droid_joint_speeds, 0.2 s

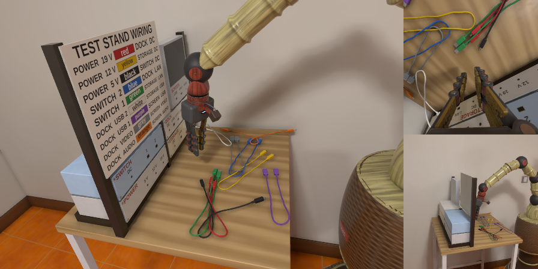R joints 10 13 29 85 -9 43 40, 649 -142 107, 14 -14 -98, 69 72 -1, 19. Torso joints 115. Base. Camera 515 573 549, 14 -87 -48, -99 -10 -10

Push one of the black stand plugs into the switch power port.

[-0.41, -0.03, 0.14, 0.07, -0.36, 0.02, 1.86, 0.86, 0.000, 0.000, 0.000, 0.00]
